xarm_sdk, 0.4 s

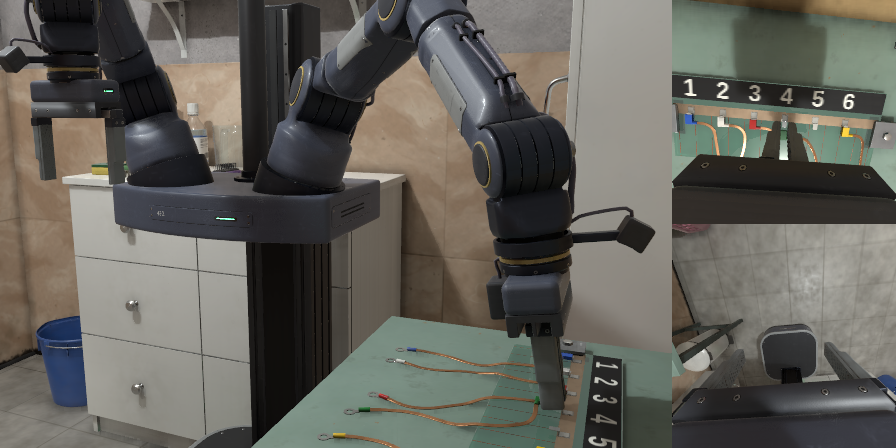R 445 13 201, 0 0 -100, 0 -100 0, 110. L 495 628 23, 0 17 -98, 100 0 0, 9. Camera 1097 670 295, -90 -39 -19, -40 92 -1
right.set_servo_cartesian([445.3, 12.7, 201.1, 179.9, 0.1, 0.0])
right.set_gripper_position(850)
left.set_servo_cartesian([495.0, 627.9, 23.3, -179.8, -10.0, 90.1])
left.set_gripper_position(68)

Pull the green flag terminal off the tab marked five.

right.set_servo_cartesian([445.3, 12.8, 201.1, 180.0, 0.1, 0.0])
left.set_servo_cartesian([495.0, 631.2, 19.5, -179.9, -10.1, 90.1])
left.set_gripper_position(0)
